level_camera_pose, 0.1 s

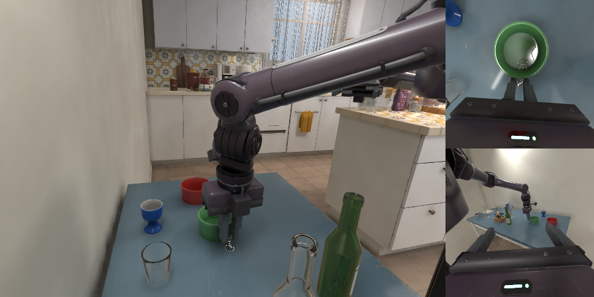R 433 60 815, -63 11 -77, -77 4 64, 110. L 23 322 423, -3 100 8, 92 0 38, 14. Camera 354, 1 31 95, 100 -3 0
R608515454437511423423504564110 L506580356497600508592500538014

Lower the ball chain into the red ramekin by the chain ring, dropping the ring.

L506580356497600509592500539011
